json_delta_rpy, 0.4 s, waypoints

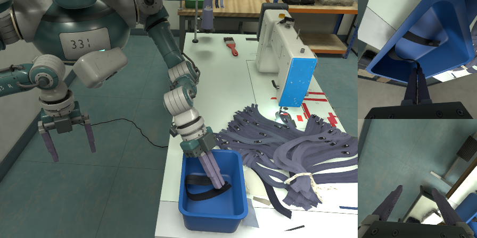R 315 -91 912, 0 0 -100, 0 100 0, 80. L 495 229 859, 52 27 -81, -45 89 1, 2. Camera 881 -23 1426, -73 28 -63, 36 93 0

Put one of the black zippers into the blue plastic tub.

{"right": {"position": {"x": -0.1, "y": 0.0, "z": -0.1}}, "left": {"position": {"x": -4.8, "y": -0.9, "z": -36.8}, "rotation": {"roll": -2.6, "pitch": 3.7, "yaw": -1.9}, "grip": 0.07}}
